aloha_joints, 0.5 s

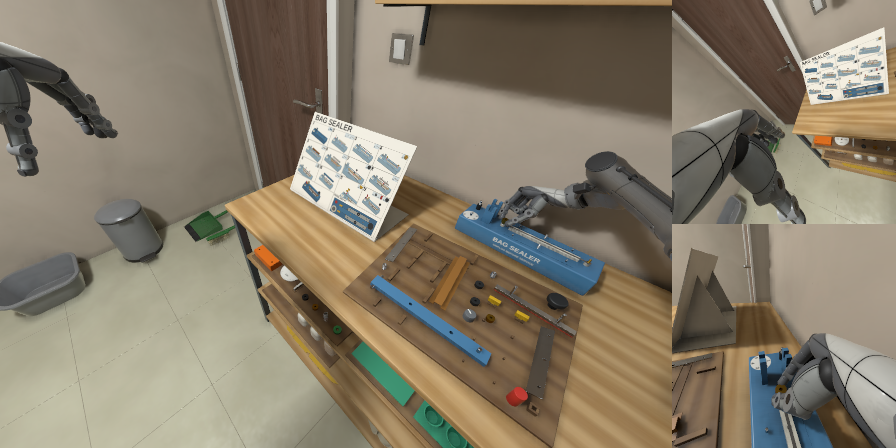R joints 55 59 -39 52 112 -62 -13, 763 -456 86, -9 52 -85, 97 23 3, 4, tips 16 35 135, 17 63 135, 7 47 76, -11 43 68. L joints 53 112 -18 131 102 -75 48, 473 399 414, 0 0 -100, -100 0 0, 104, tips 9 10 133, 25 -112 135, 6 -113 135, -11 -113 131. Torso joints 662. Base. Camera 139 5 570, 76 5 -65, 6 -100 0
[0.919, 1.961, -0.314, 2.287, 1.785, -1.317, 0.840, 1.00, 0.009, 0.010, 0.133, 0.025, -0.112, 0.135, 0.006, -0.113, 0.135, -0.011, -0.113, 0.131, 0.957, 1.030, -0.689, 0.906, 1.946, -1.083, -0.234, 0.04, 0.016, 0.035, 0.135, 0.017, 0.063, 0.135, 0.007, 0.047, 0.076, -0.011, 0.043, 0.068, 0.662, 0.000, 0.000, 0.000]

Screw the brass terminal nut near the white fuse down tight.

[0.920, 1.956, -0.310, 2.284, 1.784, -1.324, 0.840, 1.00, 0.009, 0.010, 0.133, 0.025, -0.112, 0.135, 0.006, -0.113, 0.135, -0.011, -0.113, 0.131, 0.751, 1.232, -0.845, 1.519, 1.163, -0.617, 1.080, 0.00, 0.017, 0.048, 0.131, 0.018, 0.054, 0.132, 0.007, 0.047, 0.070, -0.011, 0.044, 0.062, 0.661, 0.000, 0.000, 0.000]
